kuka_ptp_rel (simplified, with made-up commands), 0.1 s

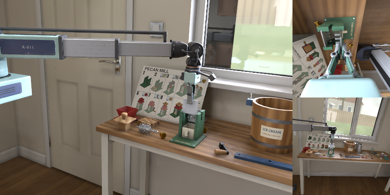R joints 61 90 205 205 0 -90 -146, 471 -761 191, 0 0 -100, -100 9 0, 3. Torso joints 688. Base. Camera -742 -1102 540, 87 41 -26, 43 -90 3

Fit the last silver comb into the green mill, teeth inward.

PTP_REL {A1 0.00, A2 -0.65, A3 -0.1, A4 0.0, A5 0.00, A6 0.66, A7 0.00}
GRIP(0.0)
